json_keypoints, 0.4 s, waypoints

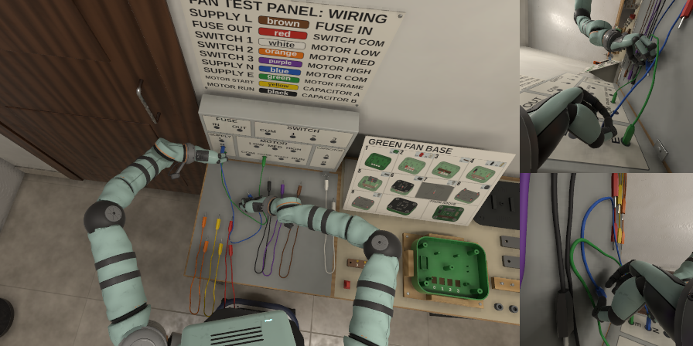R 553 70 8, 60 24 -76, -36 93 0, 10, tips 14 23 90, 14 55 92, 6 36 63. L 658 181 93, 46 -36 -81, 12 93 -34, 0, tips 15 -33 90, 16 -43 91, 6 -38 53. Base. Camera 223 -11 1146, 35 5 -93, 14 -99 0
{"right": {"points": [480.6, 41.2, 99.5, 558.2, 55.5, 7.8, 547.2, 83.5, 7.9], "thumb": [14.2, 23.2, 90.1], "index": [14.4, 55.4, 91.8], "middle": [5.5, 36.4, 62.7]}, "left": {"points": [603.4, 224.0, 190.8, 659.5, 190.4, 89.7, 657.1, 171.7, 96.6], "thumb": [15.3, -33.4, 89.5], "index": [16.1, -43.1, 91.1], "middle": [5.7, -37.7, 53.0]}, "base": [0.0, 0.0, 0.000]}

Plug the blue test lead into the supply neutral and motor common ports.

{"right": {"points": [483.6, 41.2, 90.2, 561.2, 56.7, -1.3, 549.4, 84.9, -1.4], "thumb": [14.2, 22.3, 90.5], "index": [14.3, 55.3, 91.8], "middle": [5.5, 36.5, 62.8]}, "left": {"points": [612.9, 223.1, 188.6, 669.1, 189.7, 87.4, 666.6, 171.1, 94.2], "thumb": [18.2, -53.6, 76.6], "index": [20.9, -24.3, 76.1], "middle": [5.7, -37.7, 53.2]}, "base": [-0.2, 0.0, 0.000]}
